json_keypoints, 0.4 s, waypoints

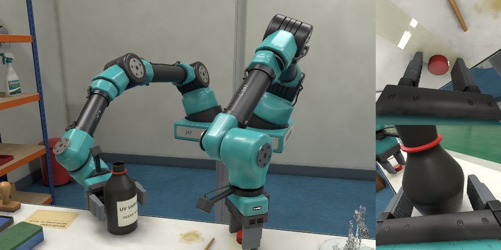R 843 5 814, 42 90 -12, 91 -42 0, 94. L 769 269 766, 1 0 -100, -73 -68 0, 52. Camera 1363 428 1163, -87 -43 -25, -44 90 0
{"right": {"points": [792.2, -102.9, 828.1, 791.2, 29.2, 814.1, 894.5, -19.2, 814.3]}, "left": {"points": [768.0, 269.1, 886.5, 742.3, 244.3, 766.3, 795.2, 293.8, 766.6]}}

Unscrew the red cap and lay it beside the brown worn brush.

{"right": {"points": [771.6, -148.4, 843.4, 770.3, -16.3, 829.4, 873.7, -64.5, 829.5]}, "left": {"points": [768.0, 269.4, 932.3, 742.4, 244.6, 812.1, 795.3, 294.1, 812.4]}}
